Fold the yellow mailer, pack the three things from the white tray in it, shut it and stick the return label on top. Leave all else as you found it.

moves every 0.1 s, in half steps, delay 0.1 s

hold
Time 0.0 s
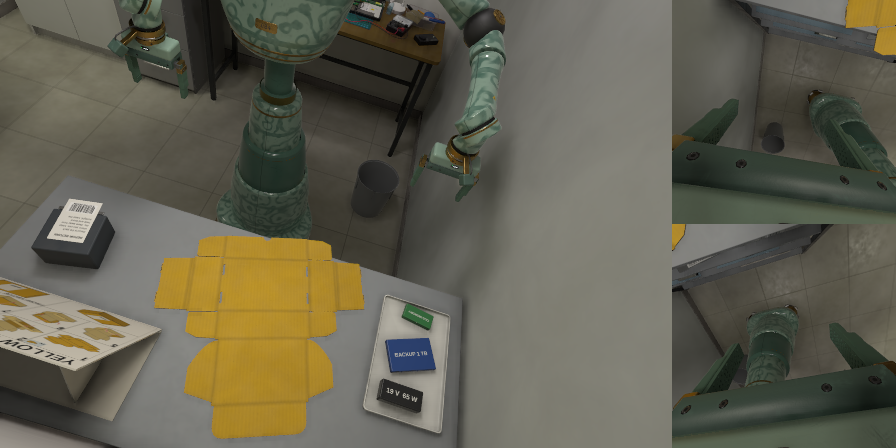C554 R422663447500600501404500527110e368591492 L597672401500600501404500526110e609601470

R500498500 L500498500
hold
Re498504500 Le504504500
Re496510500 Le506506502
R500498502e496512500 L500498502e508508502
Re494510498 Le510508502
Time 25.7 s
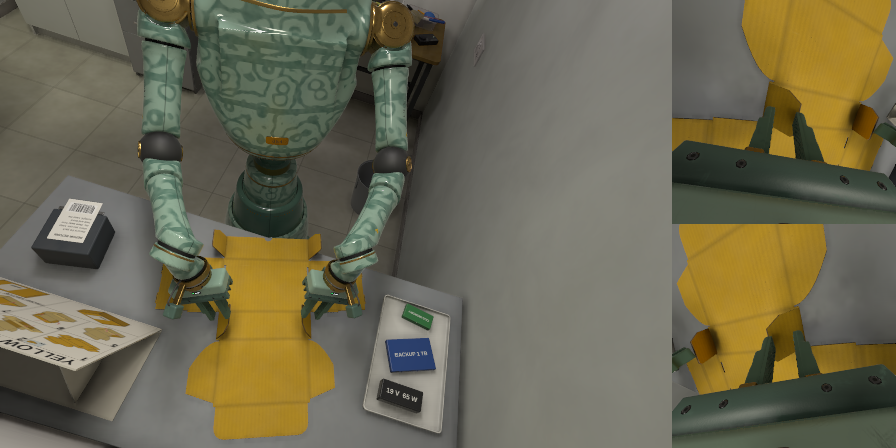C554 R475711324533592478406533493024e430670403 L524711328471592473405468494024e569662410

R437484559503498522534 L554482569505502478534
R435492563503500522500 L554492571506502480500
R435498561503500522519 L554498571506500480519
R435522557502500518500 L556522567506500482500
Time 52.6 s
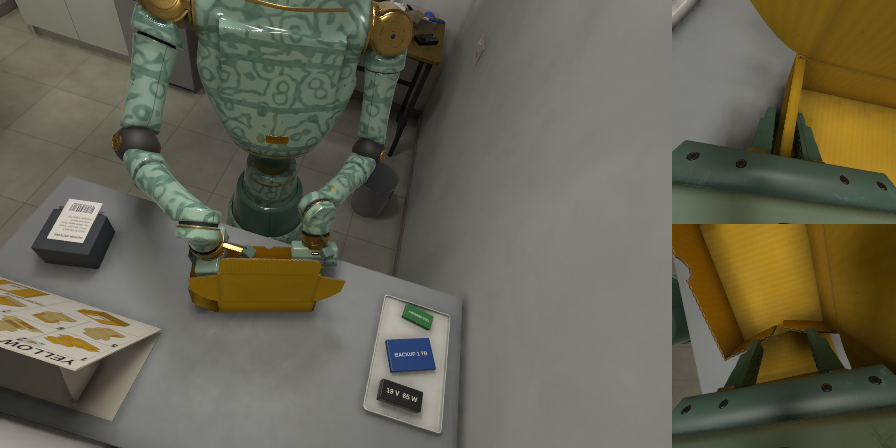C554 R473710348514599501503501400056e419667401 L526722347506580440400502493022e560685441

L506522492498500486500
L506524492498500484500
L504524492496500486500
hold
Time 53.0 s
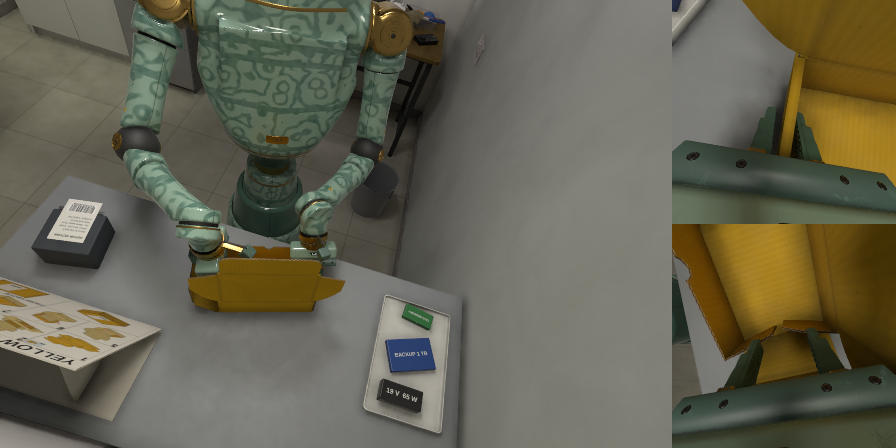C554 R473710348514599501503501400056e419667401 L527722347512580441401510494022e558685440

hold
R494504500 L500518492
R490490498502500500488 L500514492
R494458498
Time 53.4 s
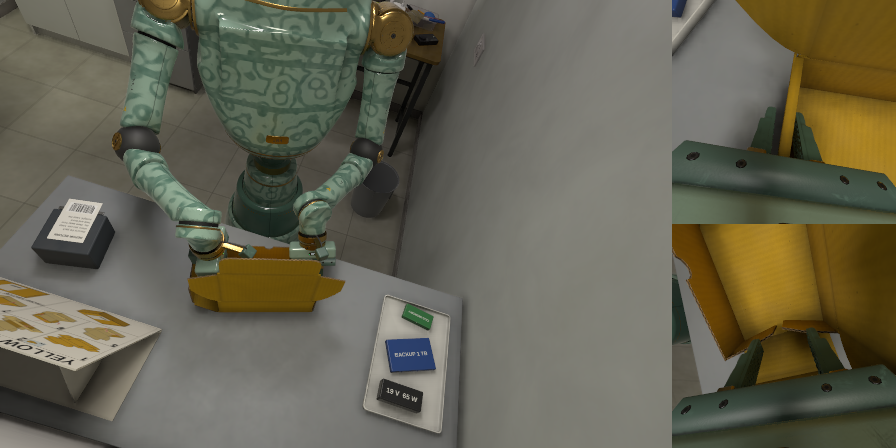C554 R472710348514599501503501400056e419667401 L527722347513580442401512495022e558685440

R500424498500502500484
R498412496502516498500 L502514494
R490418492502536494492
R478444491502554490500e466482497
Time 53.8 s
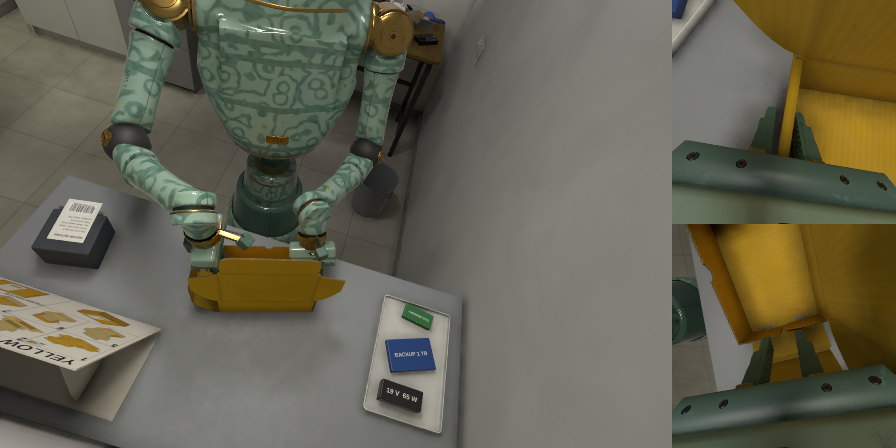C554 R471697348515599501499501400029e415662397 L527722347513580441401512495022e558685440

R470474489502568486495e462500515
R466494489504574484500e461512525
R464500487504576484494e463514529
R464504487502576484500
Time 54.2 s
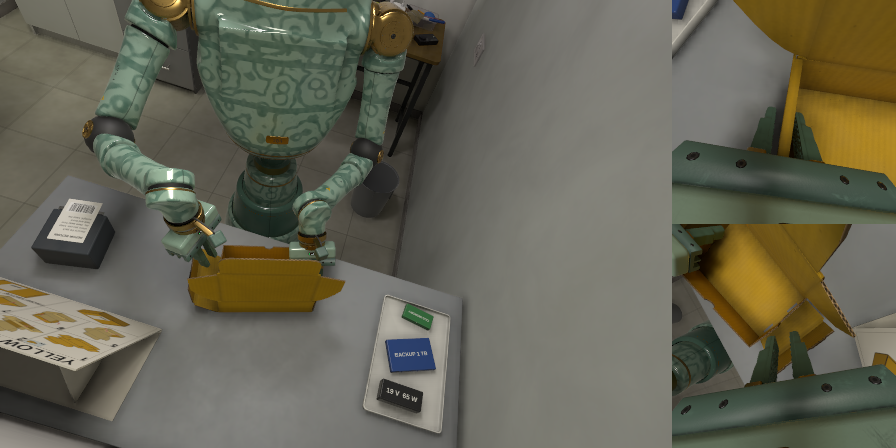C554 R466689346522597493454504411016e407661399 L527722347513579441401513495022e558685440

R464504487502576486497
R464504489504574486500
R462506487504574484495e477514531
R462518487504574482500e483520536
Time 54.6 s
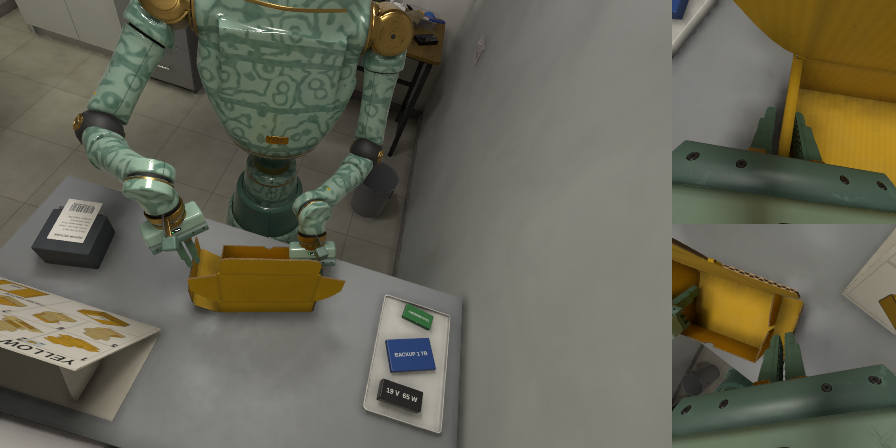C554 R459689345525595482418511443005e400663405 L527722347513579441401513495022e558685440

R464532489508568482500e487524536
R476552491512542482500e497524532
R490566494514514482500
R498546498510500488500
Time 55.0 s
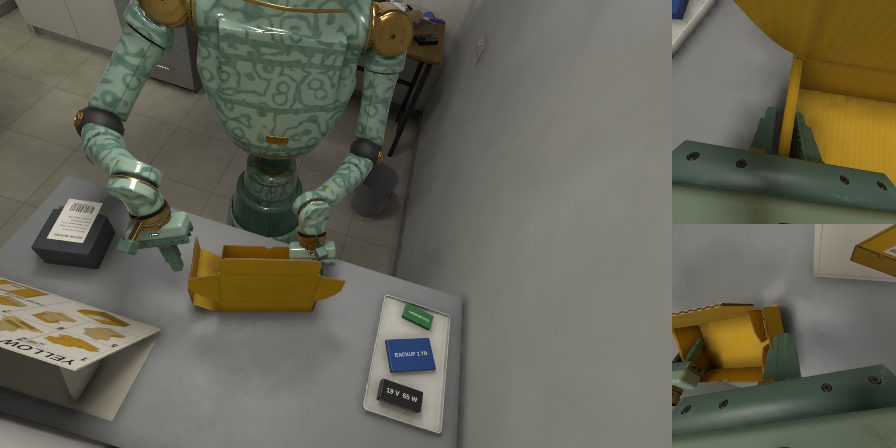C554 R451696342527593474404525492000e397667412 L527722347513579441401513495022e558685440

R500518498
R500502498500500500500
hold
R504504498500500498500
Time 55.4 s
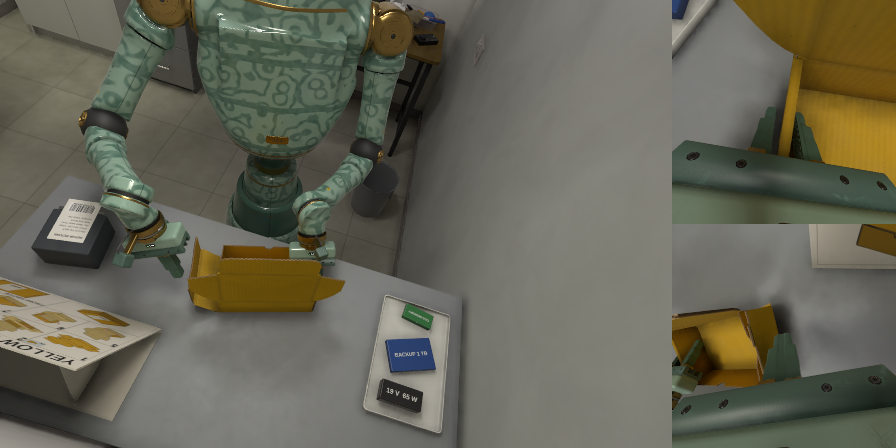C554 R450701342532592478405531494000e398669414 L527722347513579441401513495022e558685440

R518512502506498488500
R534518507509496478500
R552510507508496480500
R566500504504498488510
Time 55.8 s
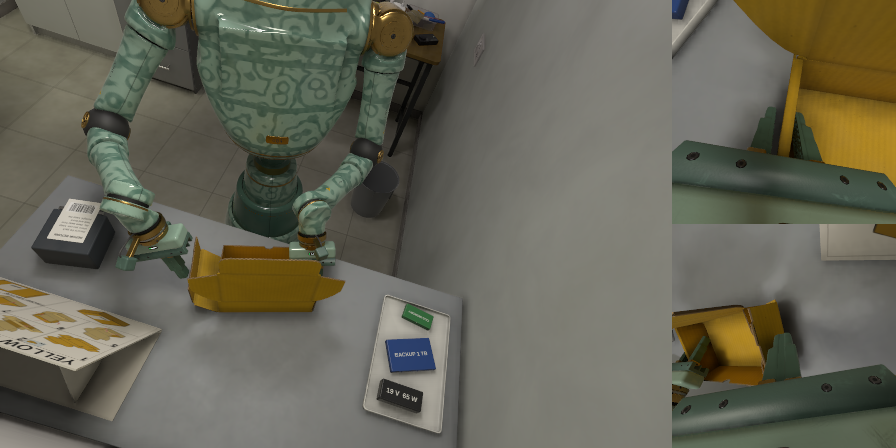C554 R454703343539590481408539494000e399670415 L527722347513579441401513495022e558685440

R572496502502500492506
R570500502502500494530e542514493
R556516501496502498500
R542534499490504506537
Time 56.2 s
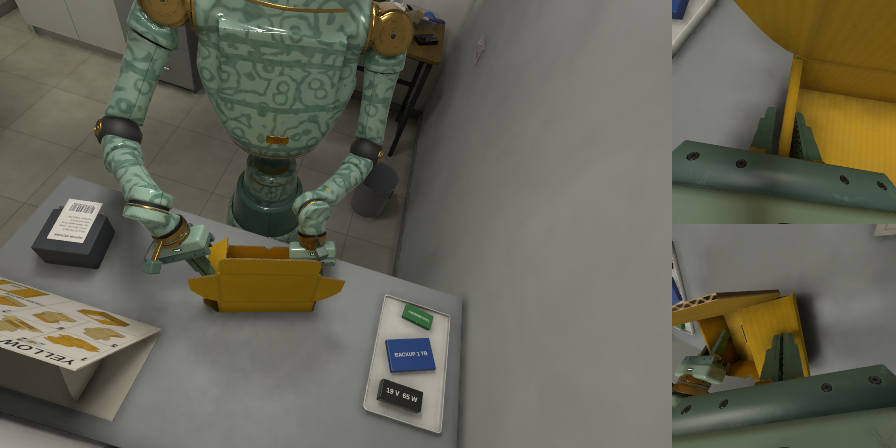C554 R468703345546587483411546494008e407673413 L527722347513579441401513495022e558685440

R528542499482506520500
R518544498477508533500
R510540496475508539500
R504534494473506539500
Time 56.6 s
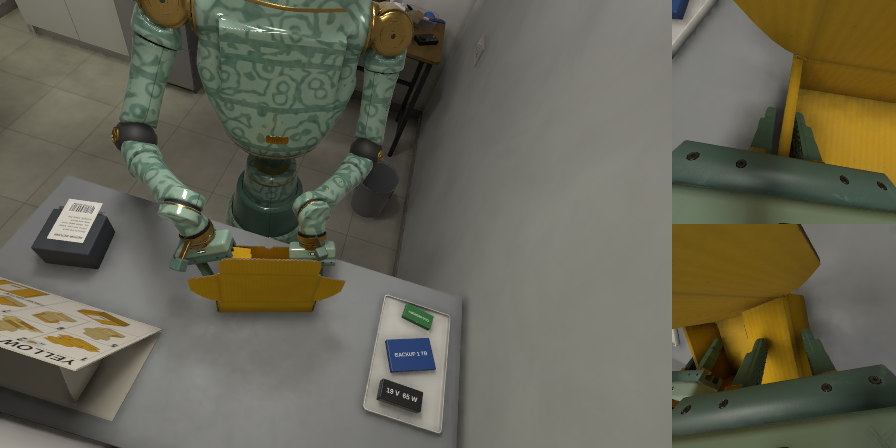C554 R475710345534590471406533493045e413677416 L527722347513579441401513495022e558685440

R496532492469506537500
R490532490467504535490
R482530490471502529500
R476526491475500523479
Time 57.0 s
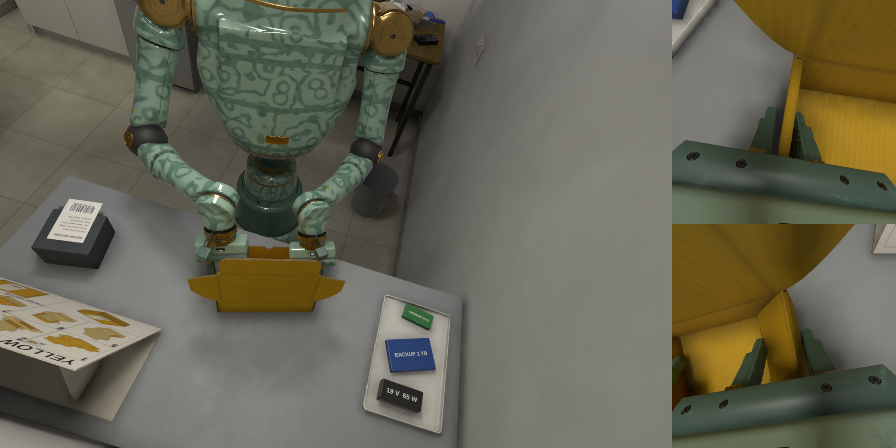C554 R475717344509586450400506493045e418680419 L527722347513579441401513495022e558685440

R480518494484500512500
R484514494494500506486
R488512494500500502500
R490512494498502502500
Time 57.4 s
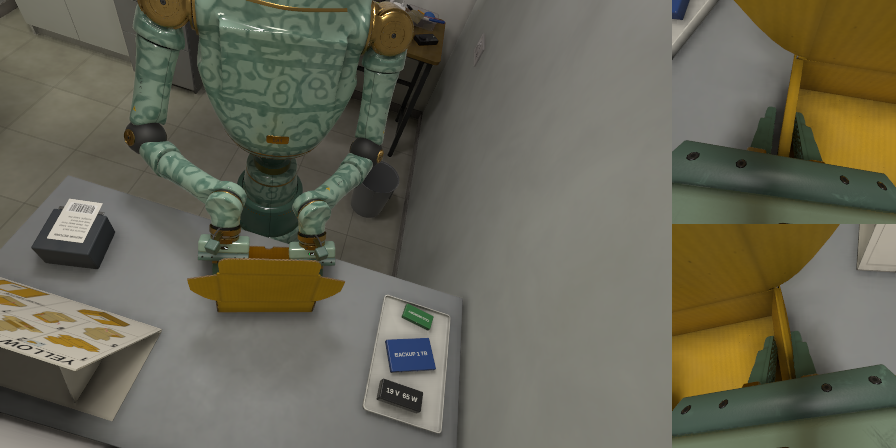C554 R473719343502580439400496492020e415680422 L527722347514579441401513494022e558685440

R492512494498504498500
R494510494500504494500
R496510494502502496494
hold
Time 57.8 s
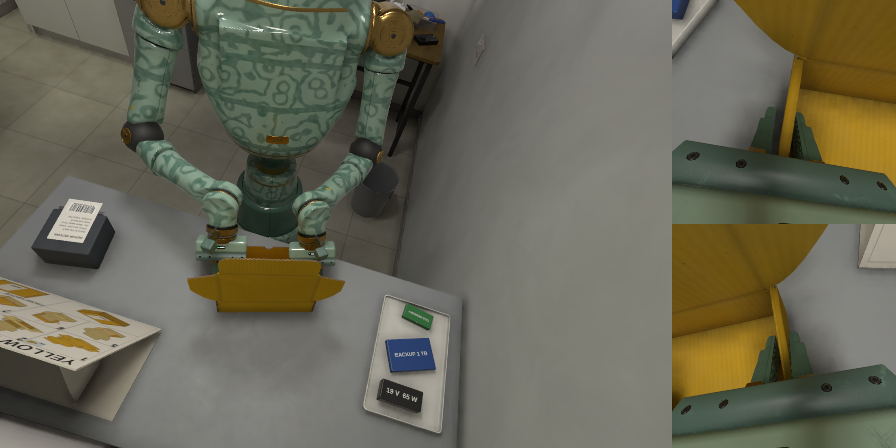C554 R472719343505579439400500492015e414680422 L527722347514580441401513494022e558685440

hold
hold
R498508494
hold
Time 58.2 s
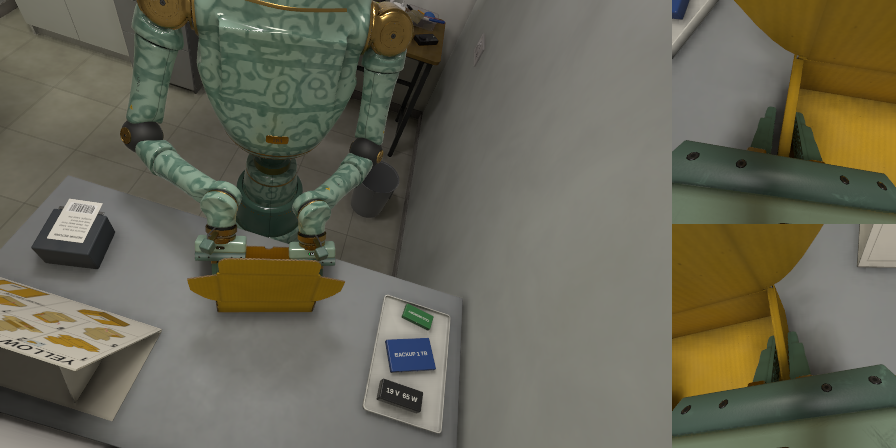C554 R472720343506579439400501492012e414680423 L527722347514579441401513494022e558685440

R498508494502500500496
R500506494500500500509
R500506494
hold
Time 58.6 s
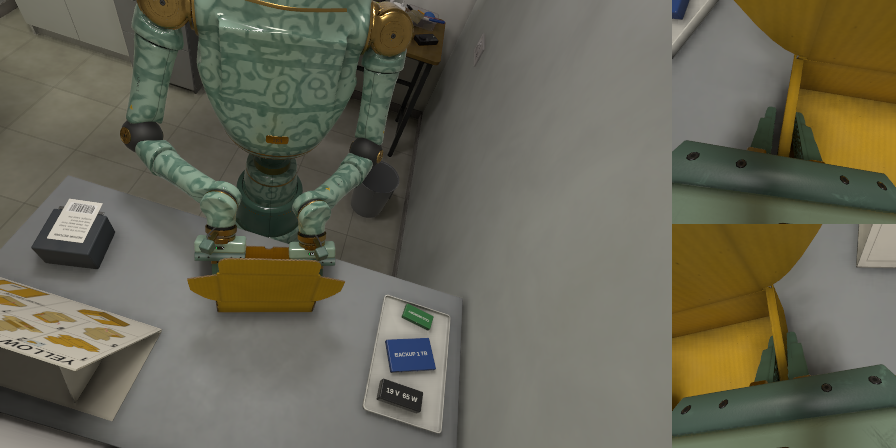C554 R472720343505579439400501492009e414680423 L527722347514579441401513494022e558685440

R500506494502500498500
hold
hold
R500506494
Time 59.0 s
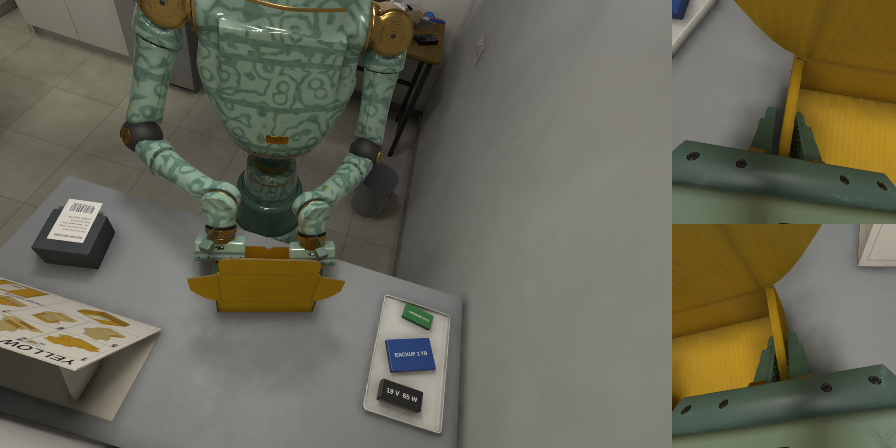C554 R472720343506579439400501492011e413680423 L527722347514579441401513494022e558685440

R500508494
R498514494500500504500
R498522494500500506500
R496530494502500506500
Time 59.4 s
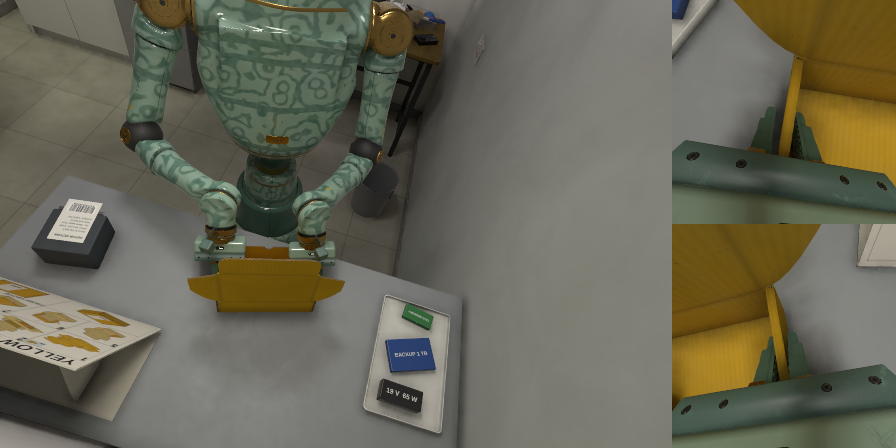C554 R472720343505579438400500492011e414680423 L527722347514579441401513494022e558685440

R496532496502500506500
R496532496
R496530494502502504496
R498528494
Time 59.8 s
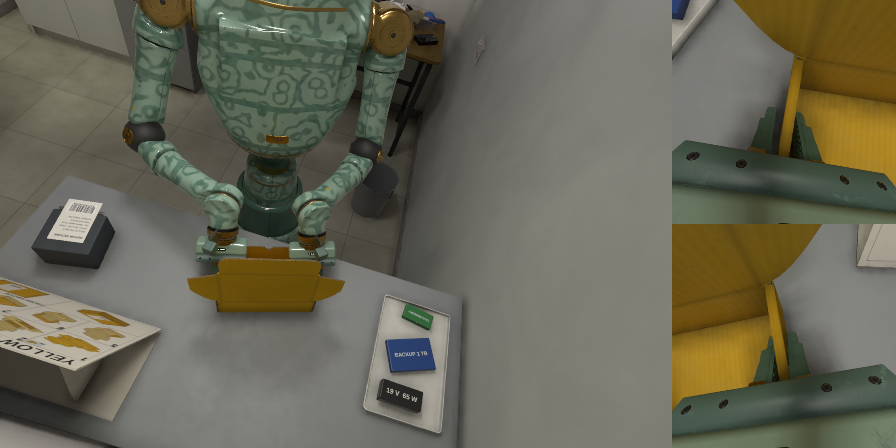C554 R471722343502579439400497492011e415681422 L527722347514579441401513494022e558685440

hold
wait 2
R498526494498500504497
hold
hold
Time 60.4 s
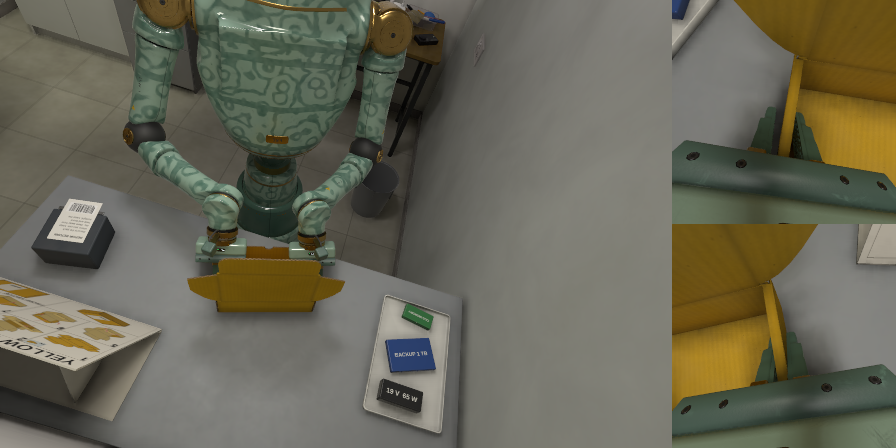C554 R471722343503580439400498493009e415681422 L527722347514579441401513494022e558685440

R498526494498500504513
hold
hold
hold
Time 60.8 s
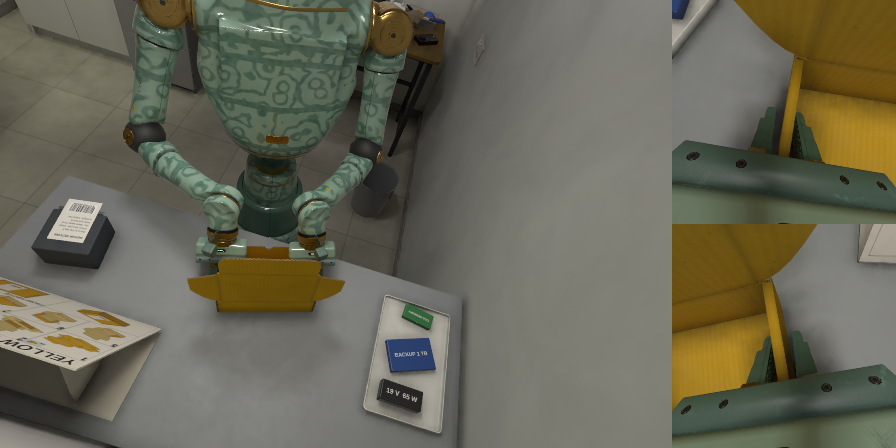C554 R471722343502580440400497492022e415681422 L527722347514579441401513494022e558685440

R498522492496500504500
R498522492494500508500
R496522492494500512500
R496522492494502514500
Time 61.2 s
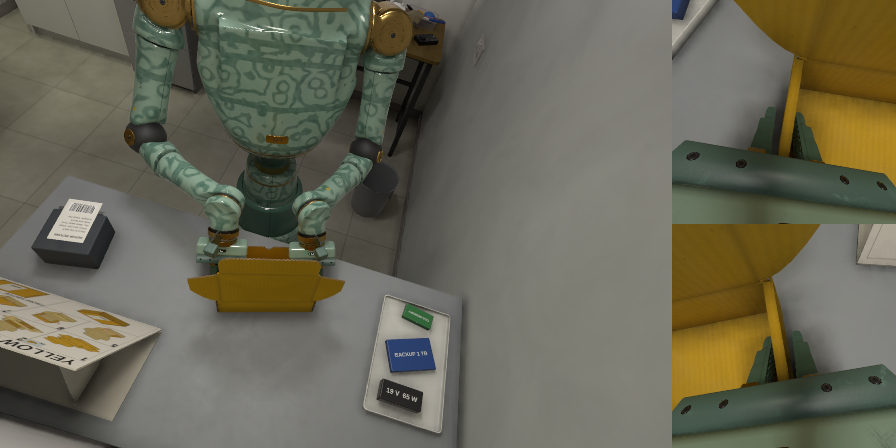C554 R471722343500580440401494492022e416681422 L527722347514579441401513494022e558685440

R496524492494502514500
hold
R500524492496502504500
hold
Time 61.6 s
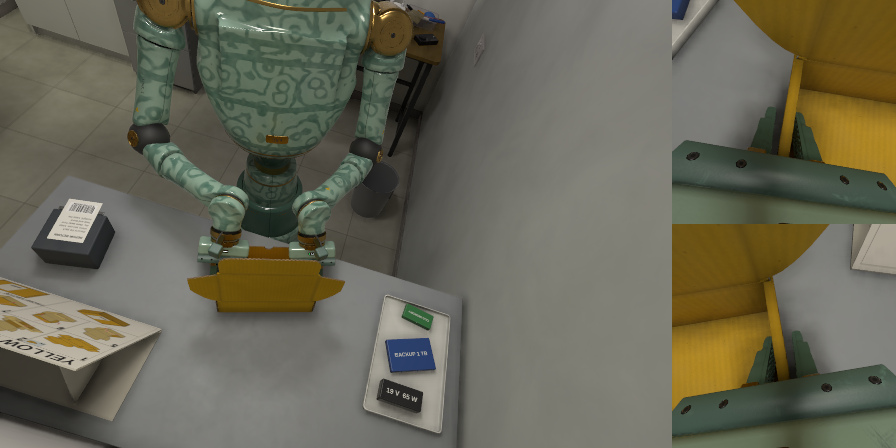C554 R470723343495580440401487491022e418681422 L527722347514579441401513494022e558685440

hold
R502500492500504494509e494498496 L498488496504498508511
R504474494506504486513e492496494 L498458498512496518515e494498490
R502440494512504486500e502492488 L498422498518496520500
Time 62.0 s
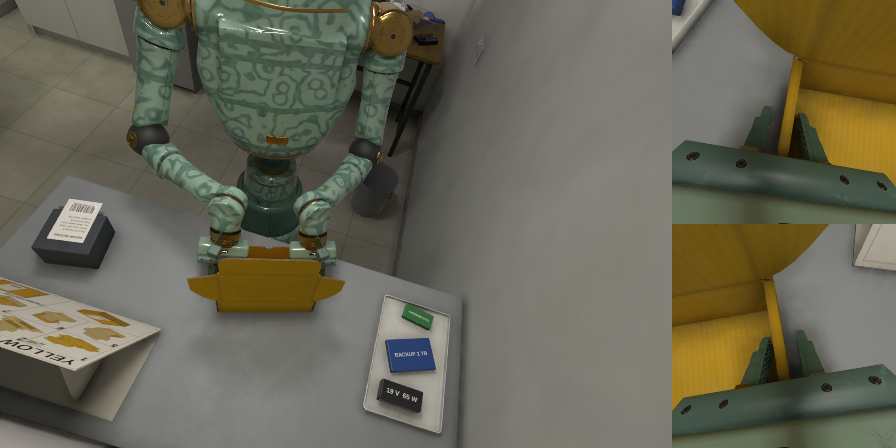C554 R470723344496582442401489491030e418681421 L527721347512581443401511494031e557685440

R498418504522502490504e518490482 L502408506524498515509
R492412514528502491500e529492477 L524420509526504513500
R483422522530502493500e530496481 L552444509526510513511
R459446537528500493500 L580468506522514515500
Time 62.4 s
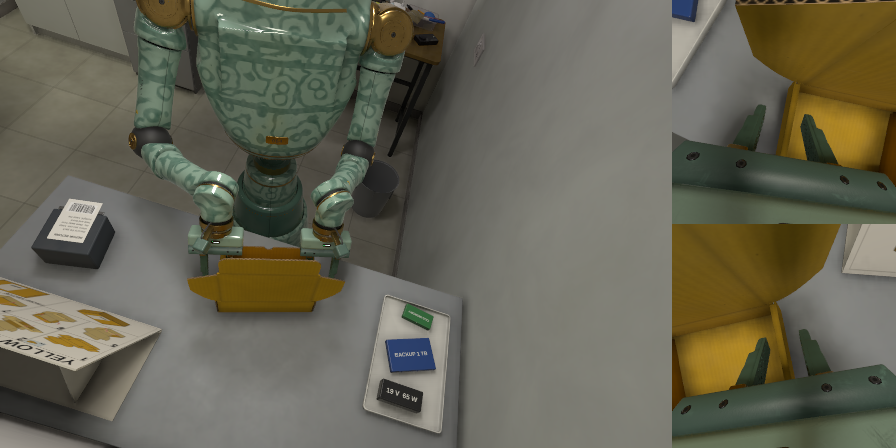C554 R470708344502589455400499493039e420679418 L528705348502590457400499494046e551682434

R439472551526498493500 L592484508516516518512
R429486558522498494500 L598490510514516518500
R437490551520500494500 L598492510516516518511
R463494531 L598492508516516516500
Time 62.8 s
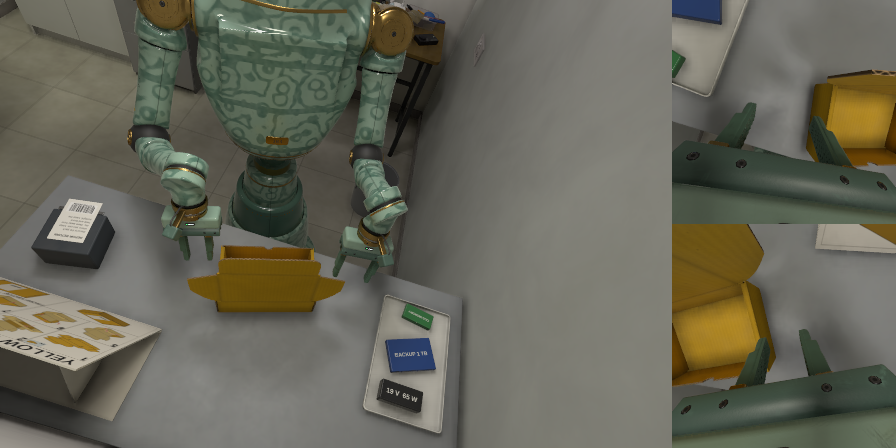C554 R457700355508596473400506493039e418681421 L549700350484595472401485506080e556680430

R486498512506500500500 L600492506514516516511e561472473
L600492508514518516500e592464478
R500500502 L592490508514516516500e608458486
L560492507510508510500e574470492
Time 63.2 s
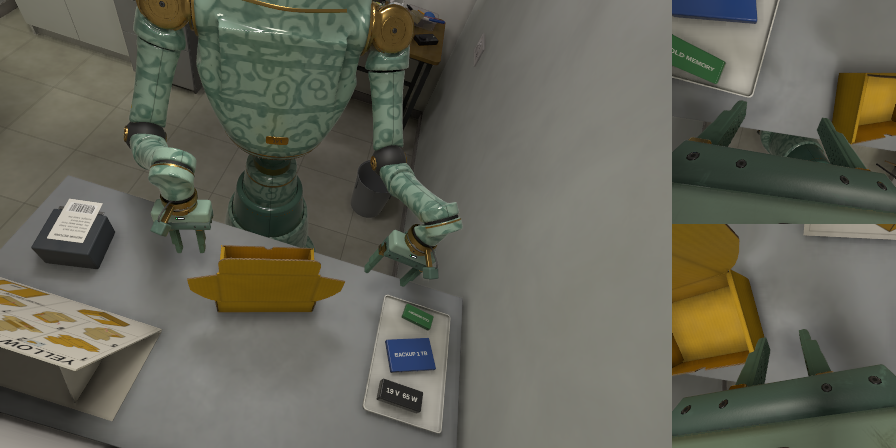C554 R454699357508597477400507493039e415681423 L570698351470594485405473516091e570675425

L522496503504502504500e528488499
hold
hold
hold
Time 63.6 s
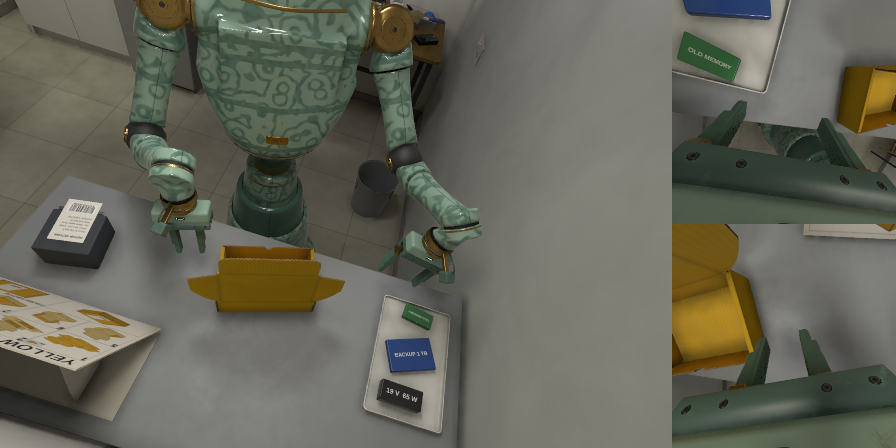C554 R454699357508597477400507493039e415681423 L575698351467594489407469517091e580671424

hold
hold
L500500502 B500500499
L504500504 B500500497
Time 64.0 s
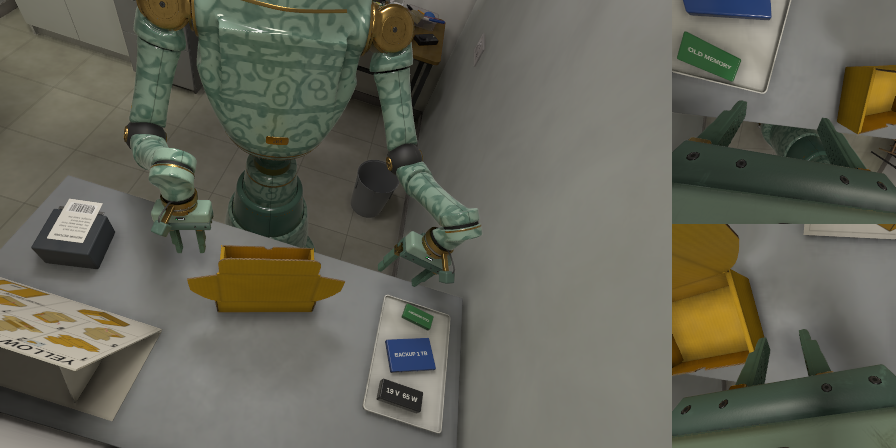C554 R454699357508597477400507493039e415681423 L575698351467594489406469517091e579671424

L508500506500498500500 B500500496
L508500508 B500501494
L510500510500498500500 B500501493
L512500510500496500500 B500501492
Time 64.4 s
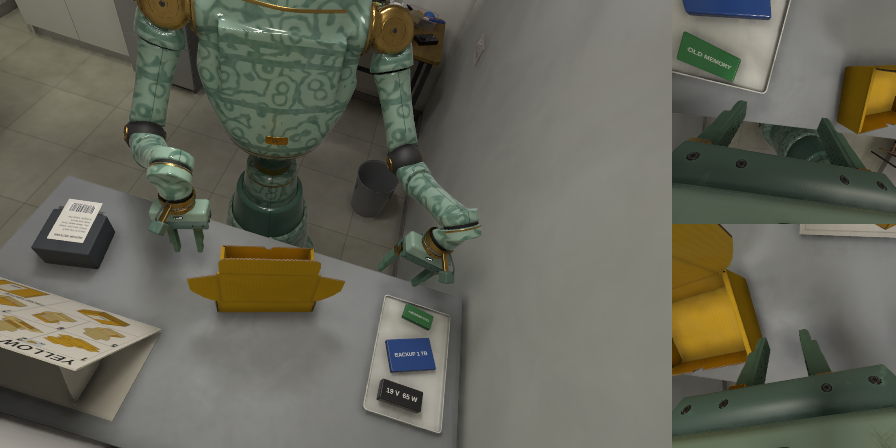C554 R453699358508597477400507494039e415681424 L575698351467594489407469518091e580671424

L514500512500496500500 B500500491
L514498514500496500500 B500501489
L518498516500496500500 B500501488
L520500516500494500500 B500501487
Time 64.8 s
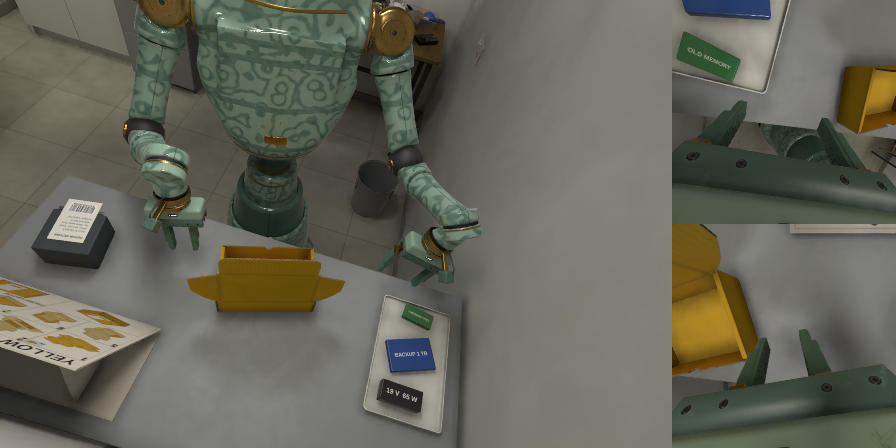C554 R450699359507597477400507497039e414681426 L575698351467594489407469518091e581672424

L522500517500494500500 B500501485
L522498517500494500500 B500501484
L524500521500494500500 B500501483
L524500521500492500500e510508522 B500501483
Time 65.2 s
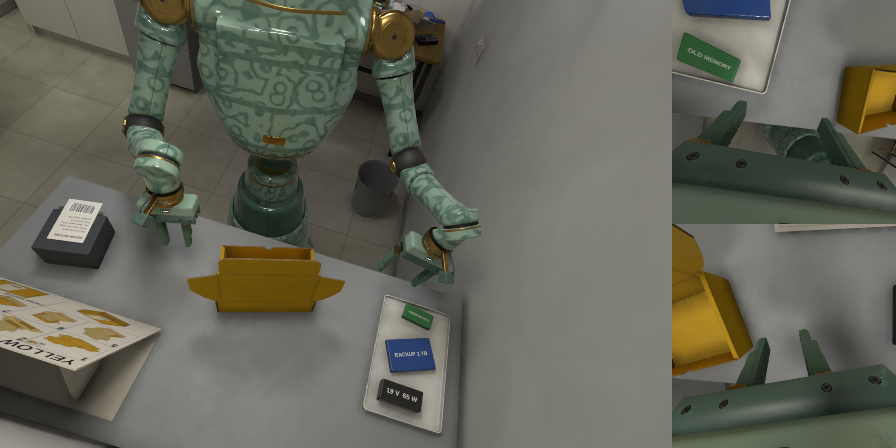C554 R445699361506597476400507502039e413681429 L575698351467594489407469517091e583673424

L527500523500492500500 B500502481
L529500523500492500500 B500502480
L531500523500492500500 B500502479
L531500525500492500500 B501501479
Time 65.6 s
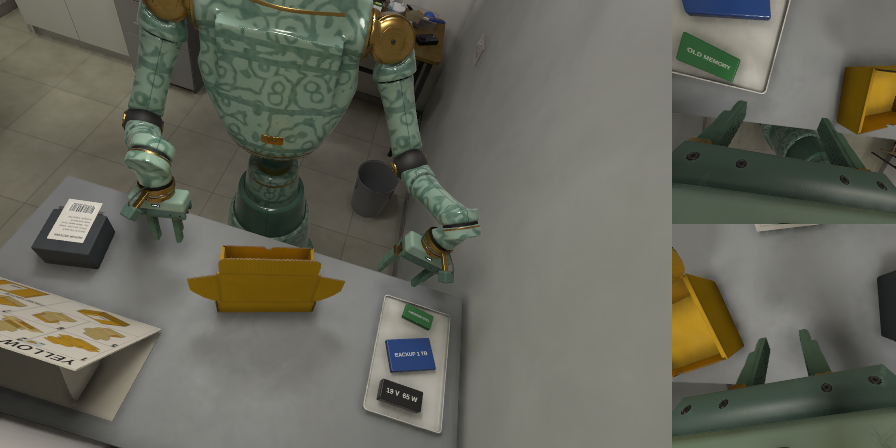C554 R440699364505597476400507507039e411681434 L575698351467594488406469517091e584674424

L533500527500492500500 B501501478
L533498527500492500500e519504528 B500502477
L535498527500492500500e517504528 B500502477
L537500529500490500500e519502530 B500502476
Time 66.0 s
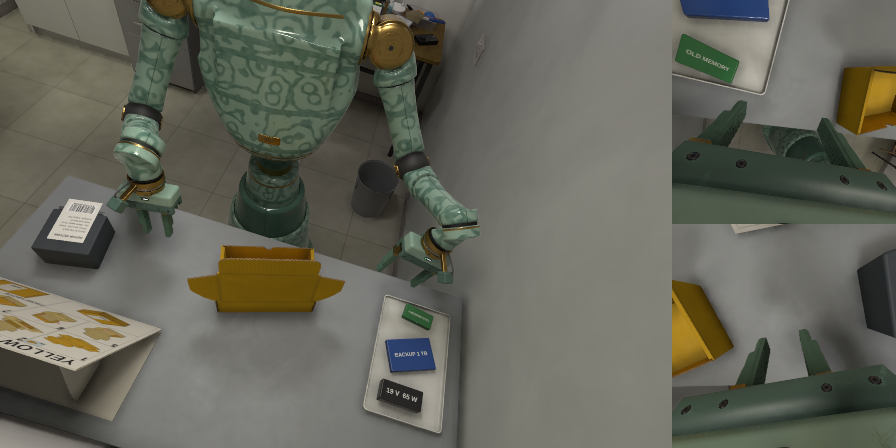C554 R433699367503597476401507514039e409681439 L575698351467594488407469518091e586675424

L537500529502490500500e521502532 B500502476
L535500529502490500500e521502530 B500502475
L535500529500490500500 B500502475
L537500529500490500500 B500502475
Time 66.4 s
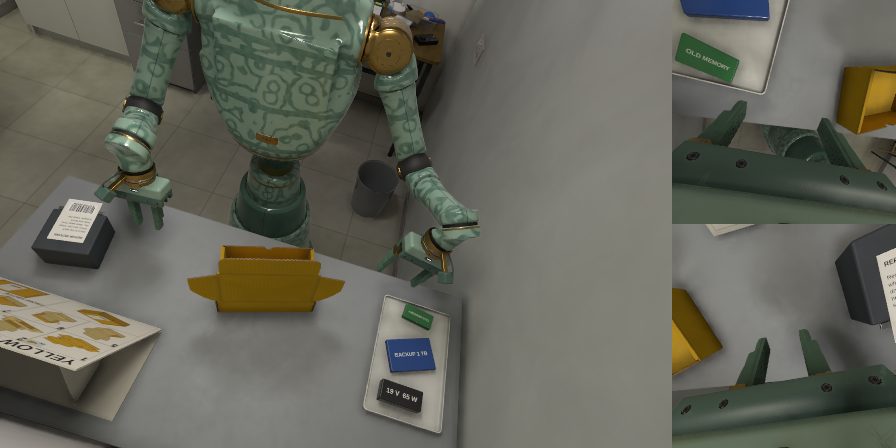C554 R427699372502597475402507521039e408681445 L575698351467594489407469517091e588675423

L539500531500492500500 B500502475
L537500531500492500500 B500502474
L535500529500490500500 B500502474
L537498529500490500500e515502532 B500502475
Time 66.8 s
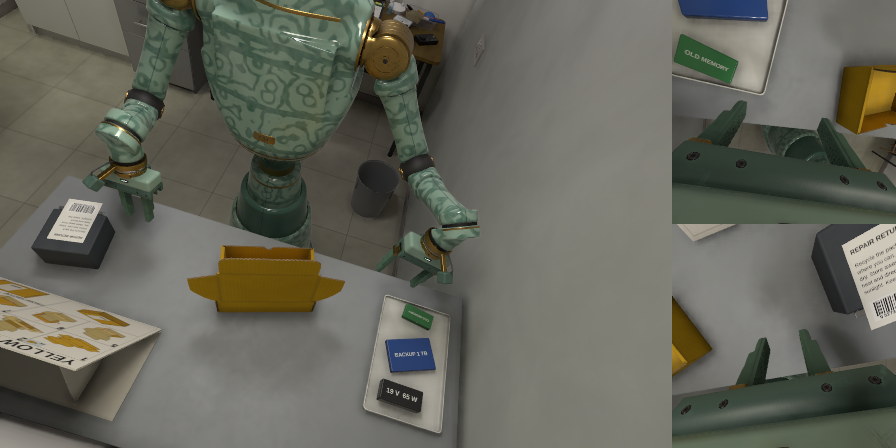C554 R421699377500597475404507528039e407681451 L574698351467594489407469518091e590675423

L537500529500490500500e513502532 B500502475
L537500529500490500500e513500532 B500502475
L537500529502490500500e515500532 B501502475
L535500529502492500500 B501502476
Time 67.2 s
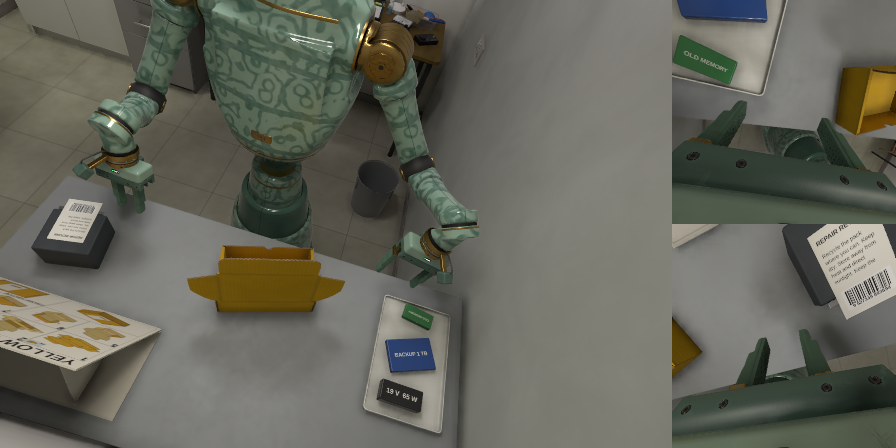C554 R415699382498597475407507535039e407681458 L574698351466593488407469518091e590676423

L535500527500492500500 B500502476
L535498527500490500500 B500502477
L533498527500490500500 B500501477
L533500525500492498500 B500501478
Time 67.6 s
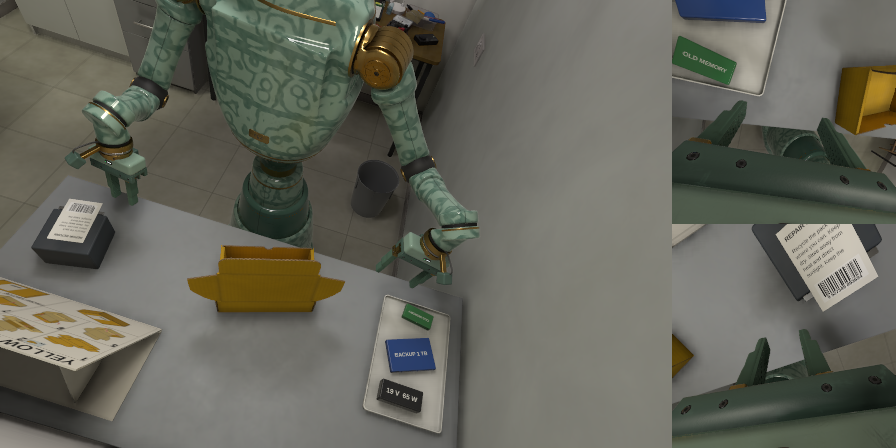C554 R410699387496597476409507541039e407681463 L574698351466593489407469518091e591676423

L531500523500492500500e505502526 B500502479
L529500523500492500500e503502524 B500502480
L529502523500492500500e505502524 B500501480
L527500523500494500500e507500524 B500501481
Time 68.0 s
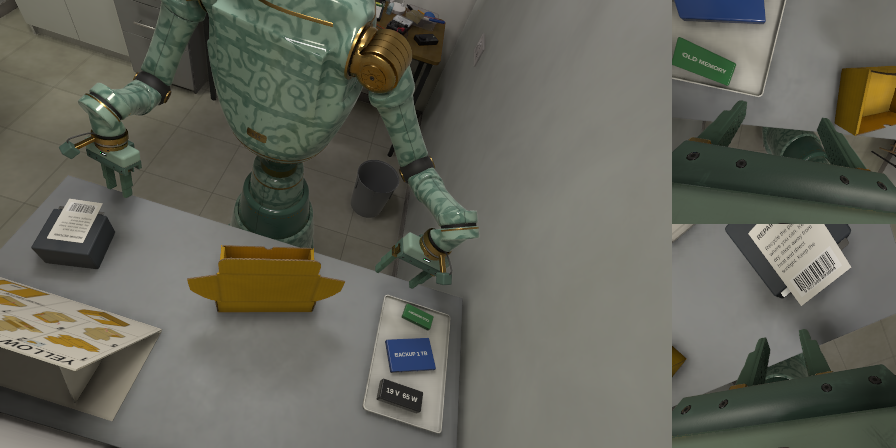C554 R405699393495597476412507547039e407681469 L574698350467594489407469518091e590676422

L524498521500494500500e506498522 B500502483
L524500517502494500500e506498520 B500502484
L524502517502494500500 B500501485
L520500518500494500500 B500501485
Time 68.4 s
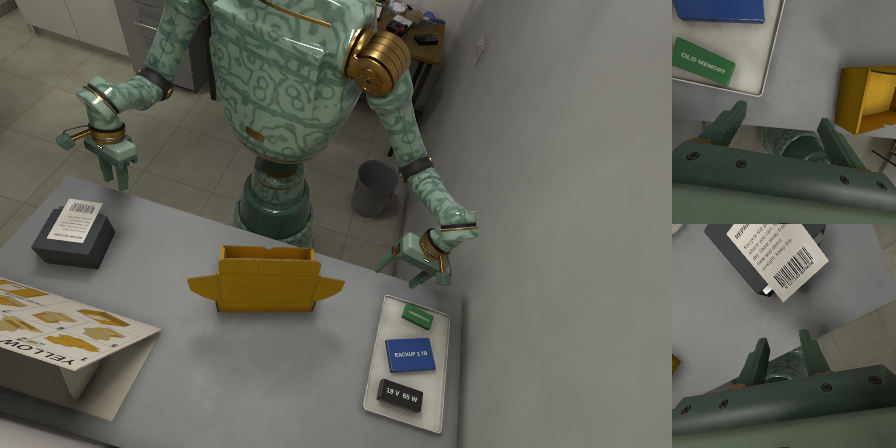C554 R402699398493597476415507552039e408681473 L574698350466594489407469519091e589676422

L516498516 B500501487
L516500514500496498500 B500501488
L516500512500496500500 B500501490
L514500510500496500500 B500501491
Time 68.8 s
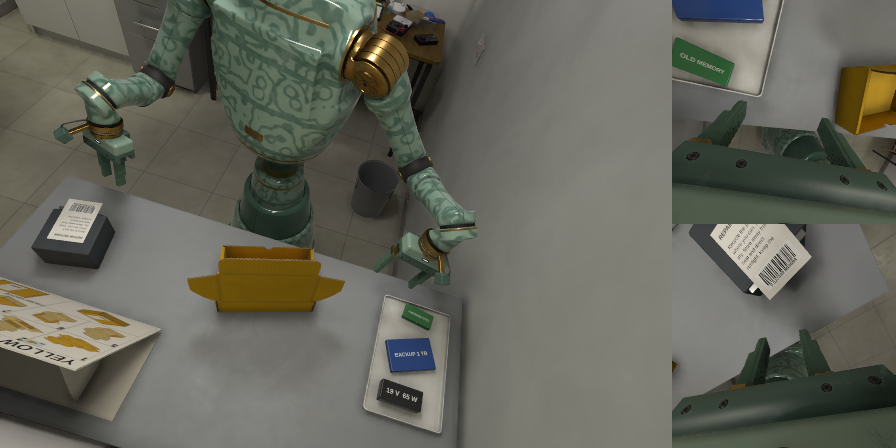C554 R399699401492597477417507555039e408681477 L574698350467594489407469519091e589676422

L512500510 B500500492
L510498508500498500500 B500500493
L506498506500498500500 B500500495
L504500504 B500500496
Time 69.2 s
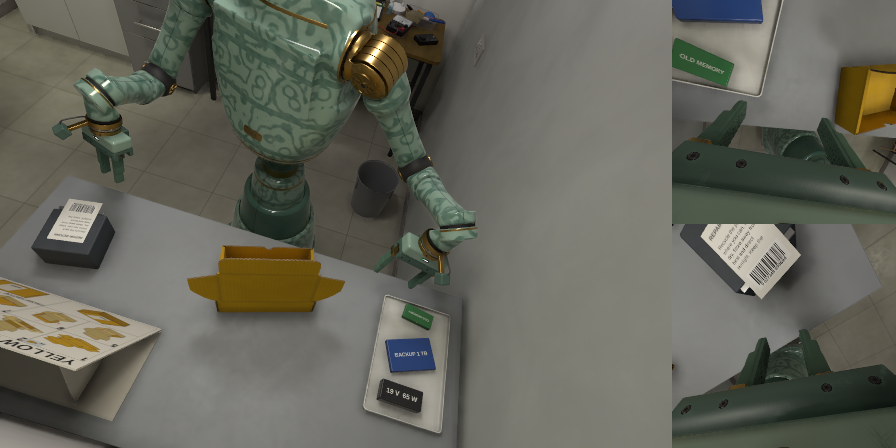C554 R398699403492597477418507557039e409681479 L573698350467594489407469519091e589675422

L504500502500498500500
L502500502
hold
hold
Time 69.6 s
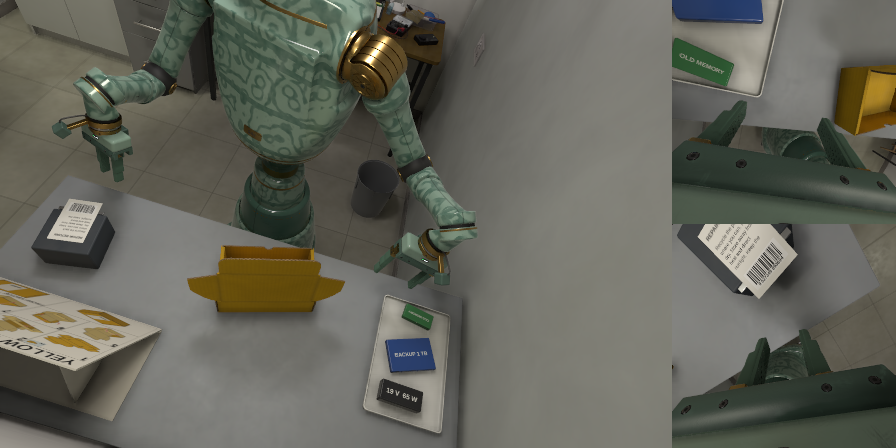C554 R398699404492597477418507557039e409681479 L573698350467594489407469519091e588675422

hold
L508502482504474496500e512490494
L515504462508448492500e514488484
L519506452508436492500e505494474
L519506452508436492500e497498468
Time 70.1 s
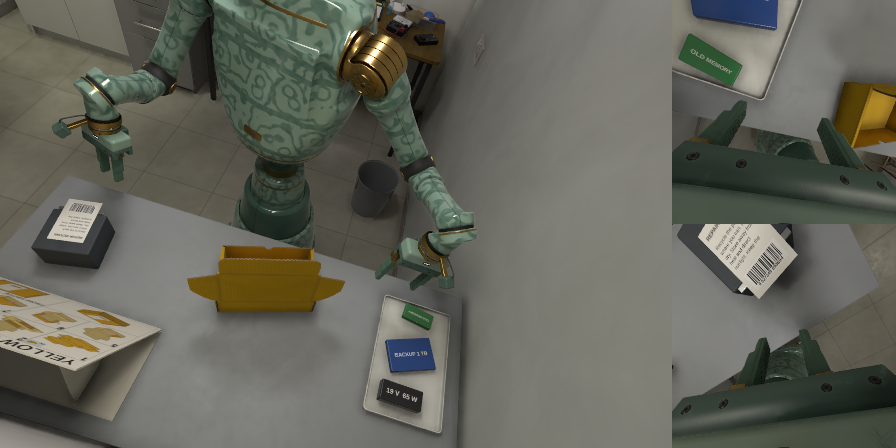C554 R398699404492597477418507557039e409681479 L574698348470595487405471506091e590674421

L519506454508436490500e497496466
L521504456508436490500e497494464
L521506456506436490500e497492460
L521506456508438490500e497490456
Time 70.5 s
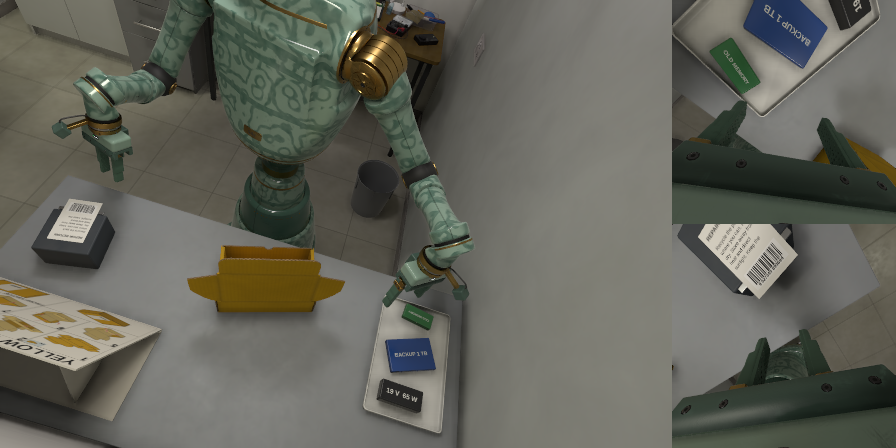C554 R398699404492597477418507557039e409681479 L579700337486597482413480455091e590673413

L519506456508438492500e497488452
L519506458508436492500e495486450
L521510458508436490500e489486450
L521512458508436490500
